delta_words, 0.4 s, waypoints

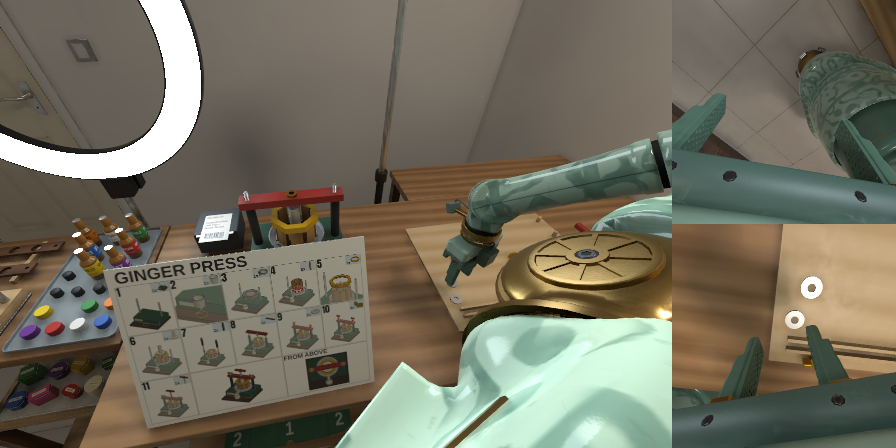R 281 501 394, 0 100 0, 86 0 51, 44. L -310 642 -250, 1 100 0, 70 0 71, 110. Base. Head -45 41. Camera 1423, 0 66 75, 100 0 0

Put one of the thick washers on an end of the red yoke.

R right 17 down 72 near 5 cw 6 L right 0 B500500500
